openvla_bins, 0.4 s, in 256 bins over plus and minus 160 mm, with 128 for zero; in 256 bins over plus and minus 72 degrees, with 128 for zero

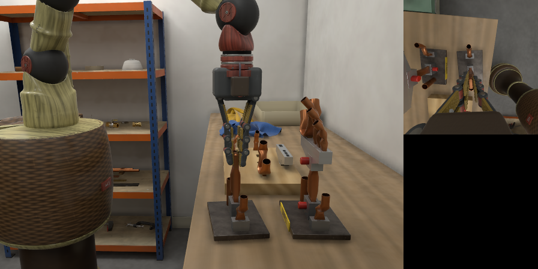R 70 43 686, 1 98 21, -100 2 -6, 9. Camera 345, -2 -98 -22

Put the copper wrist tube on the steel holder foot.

128 133 129 128 128 128 0
